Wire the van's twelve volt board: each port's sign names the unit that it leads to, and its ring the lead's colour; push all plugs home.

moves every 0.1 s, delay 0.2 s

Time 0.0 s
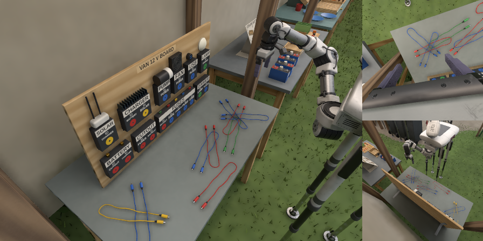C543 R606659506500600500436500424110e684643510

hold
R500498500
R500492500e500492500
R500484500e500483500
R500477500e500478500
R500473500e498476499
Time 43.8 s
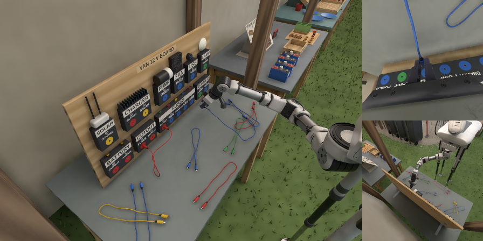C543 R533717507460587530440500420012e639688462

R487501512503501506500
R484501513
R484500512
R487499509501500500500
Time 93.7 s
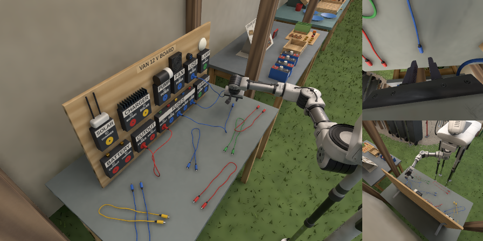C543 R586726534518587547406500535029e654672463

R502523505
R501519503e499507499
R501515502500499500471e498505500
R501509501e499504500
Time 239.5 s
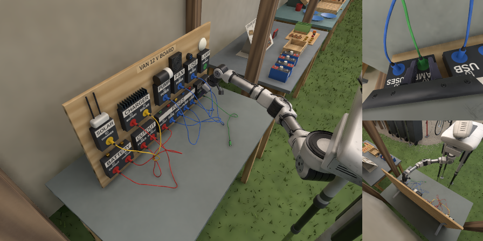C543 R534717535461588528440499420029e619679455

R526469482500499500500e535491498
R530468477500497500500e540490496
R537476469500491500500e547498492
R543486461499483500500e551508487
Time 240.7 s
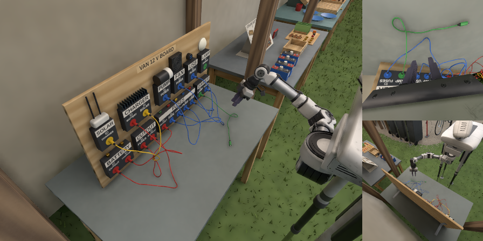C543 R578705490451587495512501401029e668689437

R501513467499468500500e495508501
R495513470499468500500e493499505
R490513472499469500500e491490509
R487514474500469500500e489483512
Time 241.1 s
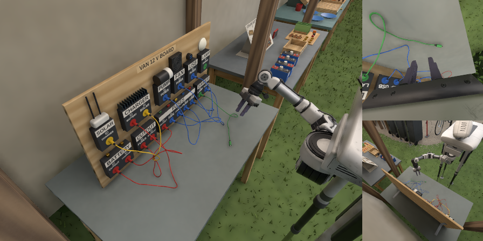C543 R580709477457587475551501414029e667691436

R485515475500469500500e484484514
R484514476499470500500e481483515
R485516477499470500500e478486515
R487518480500471500500e479488513
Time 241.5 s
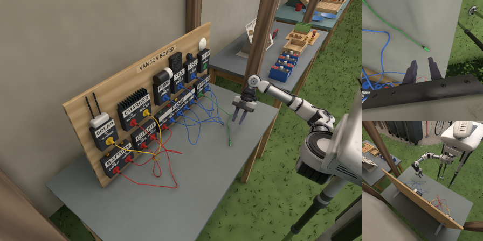C543 R573716465473587459584500446029e661684442

R491520486500477500500e483488510
R496520493499483500500e487493507
R499514497500490500500
R500507499500495500500
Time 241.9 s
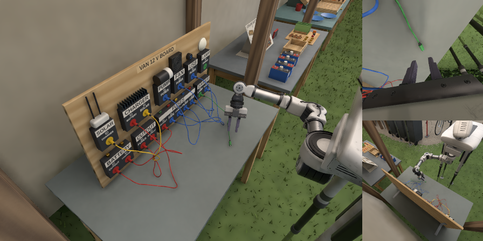C543 R569724458491587451598500481029e654680447

hold
R500501500
hold
hold
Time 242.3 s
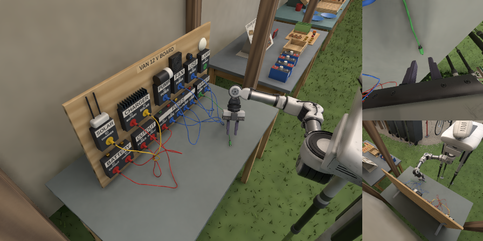C543 R569727458494587450599500488029e653681447

hold
R499510496
R498521492
R498525491
R498523493
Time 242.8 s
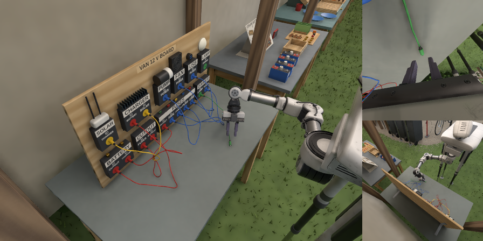C543 R568731456494587450599500488029e653683446

R499519496e501507498
R500515498500500500471
R500509499
hold
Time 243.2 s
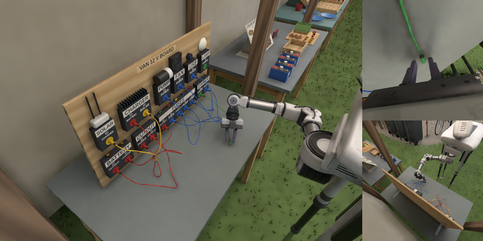C543 R568739454494587450599500488029e653687446

hold
hold
hold
R500497500
R500485501500502500500
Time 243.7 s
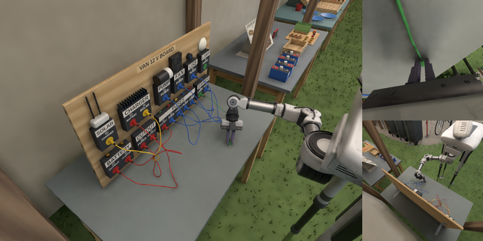C543 R567740454494587450599500488012e653688445

R500471502500506500500
R498456508501511500500e507480501
R497447516500516500500e506474502
R496446525500522501500e507471501
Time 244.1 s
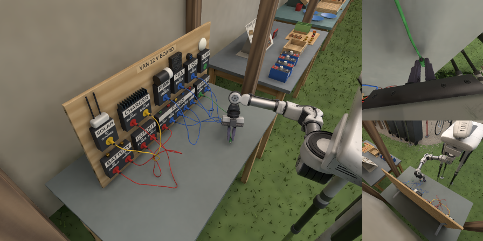C543 R567729455490587452598500479012e655683446

R495450532500526501500
R494457537500529500500
R494464538499530500500e504480499
R494469539500531500500e503481500
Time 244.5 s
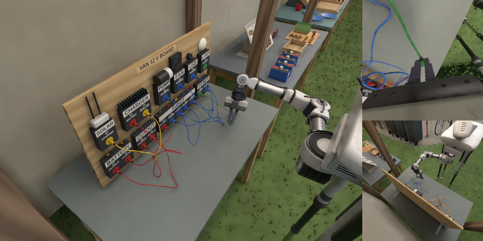C543 R565707468473587459584500445012e657672446

R495471540500531500500e502481499
R495473540500530501500e501482499
R495474540501530501500e500480499
R496475540501530500500e497481500
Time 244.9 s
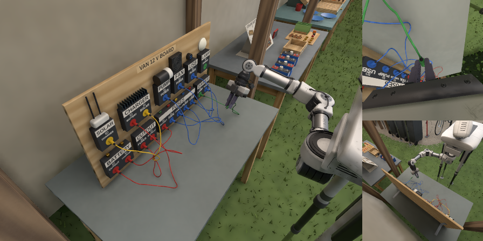C543 R564694485457586474551500414012e657664446

R497475540500530500500e496480500
R497476540500531500500e493479501
R497476541501531500500e492477500
R497476541501530500500e489477500
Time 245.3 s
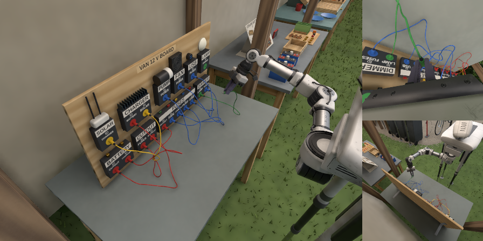C543 R563684503450586495508500400012e655655446

R497476541501530500500e485476501
R494479541500530500500e479478503
R489484540500529500500e472480505
R481493535501524500500e468486506
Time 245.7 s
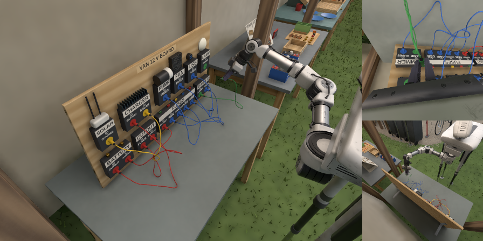C543 R561673521453586518464500407012e649645447

R477500528501517500500
R483502517500510500500
R492502508500505500500
hold
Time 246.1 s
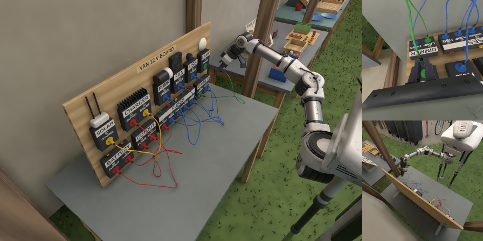C543 R554672533459586530441499420012e636642449

hold
hold
hold
hold
